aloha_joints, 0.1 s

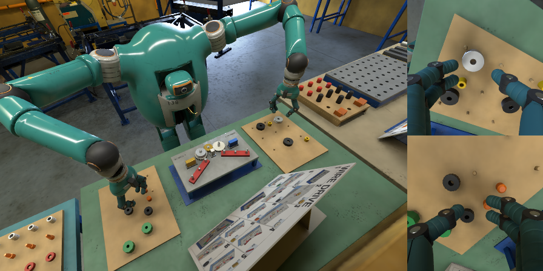R joints 92 77 -92 104 99 -72 -90, 445 -312 66, -1 0 -100, -69 72 1, 29, tips 0 -24 145, 12 22 147, -12 22 147. L joints 81 96 -87 116 -84 70 61, 367 394 62, 0 0 -100, 91 41 0, 44, tips 0 31 145, 12 -30 146, -12 -30 147. Torso joints 486. Base. Camera 809 -193 650, -62 26 -74, 46 89 -7
[1.422, 1.676, -1.517, 2.031, -1.470, 1.221, 1.066, 0.35, 0.000, 0.031, 0.145, 0.012, -0.030, 0.146, -0.012, -0.030, 0.147, 1.602, 1.346, -1.613, 1.813, 1.720, -1.258, -1.572, 0.23, 0.000, -0.024, 0.145, 0.012, 0.022, 0.147, -0.012, 0.022, 0.147, 0.486, 0.000, 0.000, 0.000]

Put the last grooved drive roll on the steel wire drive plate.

[1.420, 1.674, -1.517, 2.030, -1.473, 1.220, 1.068, 0.38, 0.000, 0.034, 0.145, 0.012, -0.033, 0.146, -0.012, -0.033, 0.147, 1.602, 1.345, -1.614, 1.813, 1.720, -1.258, -1.573, 0.23, 0.000, -0.024, 0.145, 0.012, 0.022, 0.147, -0.012, 0.022, 0.147, 0.486, 0.000, 0.000, 0.000]
